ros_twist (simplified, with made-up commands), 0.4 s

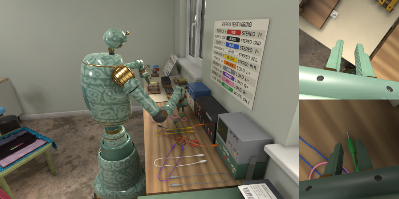R 536 -135 43, 29 28 -92, 70 -71 0, 23. L 465 316 175, 40 2 -91, 1 -100 -2, 23. Base. Camera -194 -1170 707, 37 84 -41, 90 -43 -7

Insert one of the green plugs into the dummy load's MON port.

right_twist: {linear: {x: 0.000, y: -0.008, z: -0.063}, angular: {x: 0.12, y: -0.10, z: 0.07}}
right_gripper: {position: 0.023}
left_twist: {linear: {x: 0.000, y: 0.000, z: 0.000}, angular: {x: 0.00, y: 0.00, z: 0.00}}
left_gripper: {position: 0.023}
cmd_vel: {linear: {x: 0.000, y: 0.000}, angular: {z: 0.000}}
